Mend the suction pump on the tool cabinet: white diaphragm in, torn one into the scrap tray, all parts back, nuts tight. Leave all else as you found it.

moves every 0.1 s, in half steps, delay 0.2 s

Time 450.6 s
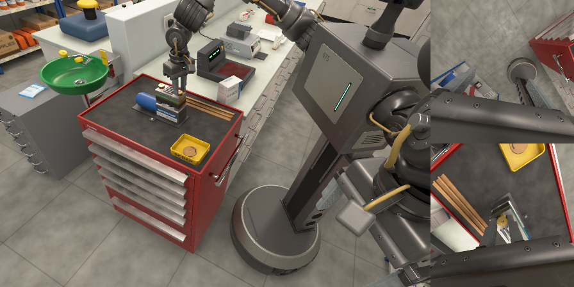C546 R480634444500600500423500436023e517542489 L556582282500600500479500598110e619512292

R500500500500612500500
R500500500500612500500
R500500500498614501500
R500500500498614501500e499506506
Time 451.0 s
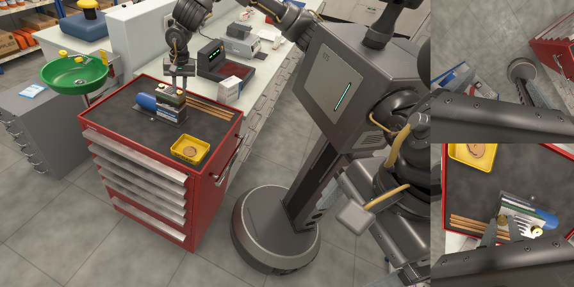C546 R480634444500600500400500509023e515547491 L556582282500600500479500598110e619512292

R500500500500612500500e501498502
R500500500500612500500e500500500
R500500500500614500500e500498500
R500500500500614500500
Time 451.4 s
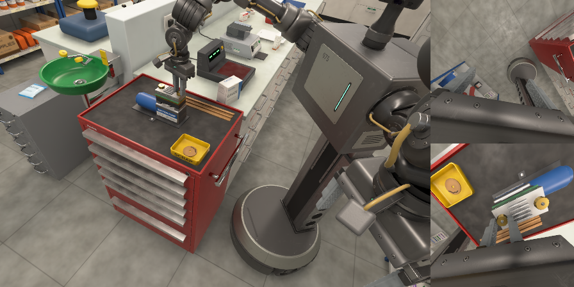C546 R480634444500600500437500578023e515548492 L556582282500600500479500598110e619512292

R500500500500614500500e502496499
R500500500500612500500
R500500500500612500500e502496499
R501500502500614500500
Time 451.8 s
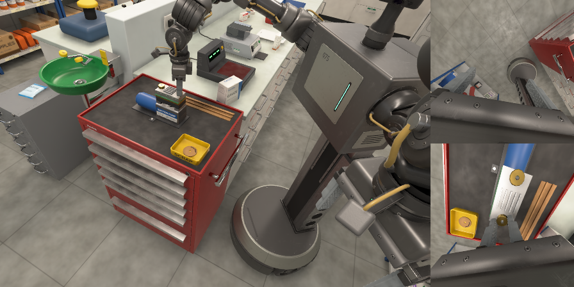C546 R480634444500600500513500599023e515548492 L556582282500600500479500598110e619512292

R501500502500612500500e501498502
R501500502500614500500e503496501
R500500500500610500500e502496499
R500500500500580500500e502494496
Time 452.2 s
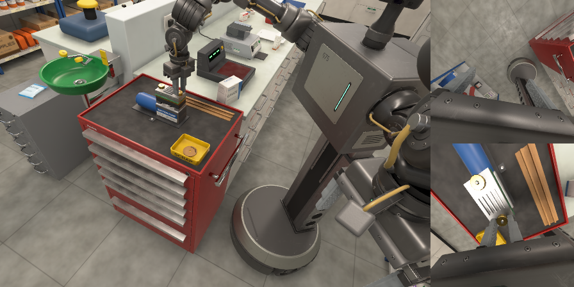C546 R480634444500600500581500558023e515548491 L556582282500600500479500598110e619512292

R500498500500550500500
R501498502500534500500
R501498502500532500500
R501498502500532500500
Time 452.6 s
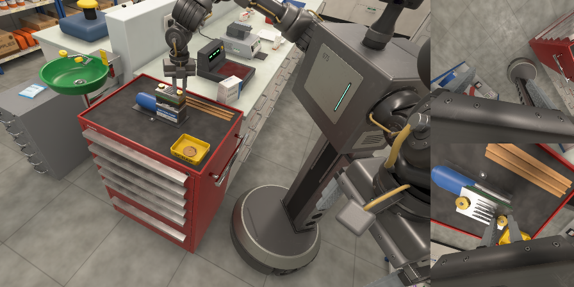C546 R480634444500600500598500521023e515547491 L556582282500600500479500598110e619512292

R501498502500530500500
R501498502500530500500
R501498502500532500500e503494501
R501498502498532501500e506484498
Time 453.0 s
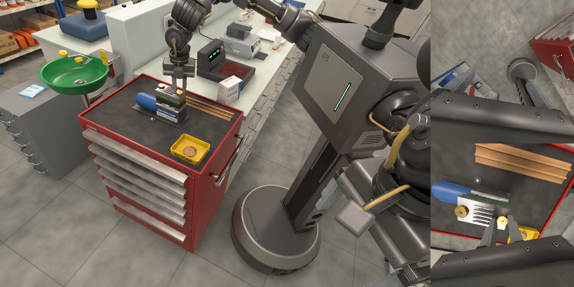C546 R480634444500600500600500499023e515549492 L556582282500600500479500598110e619512292

R501498502500532500500
R501498502500530500500
R500498500500530500500
R500498500500530500500
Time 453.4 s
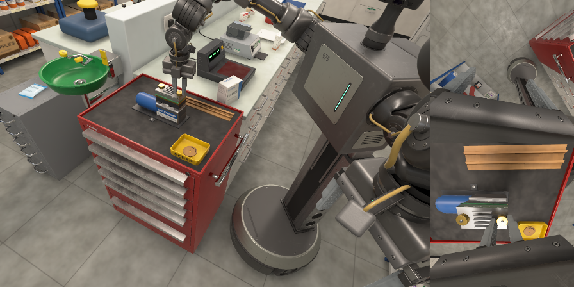C546 R480634444500600500597500474023e515547492 L556582282500600500479500598110e619512292

R500498500500530500500
R500498500500532500500
R500498500500532500500
R500498500500532500500e503494501
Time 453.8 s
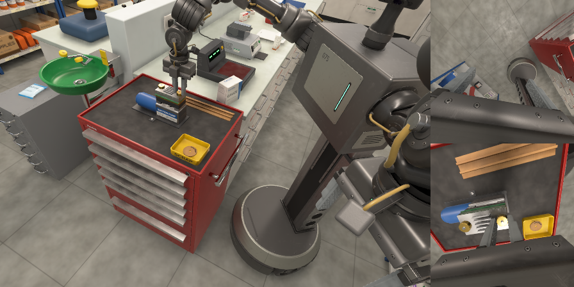C546 R480634444500600500589500454023e515549492 L556582282500600500479500598110e619512292

R501498502500532500500e505486497
R501500502500532500500
R501500502500532500500
R500500500500532500500
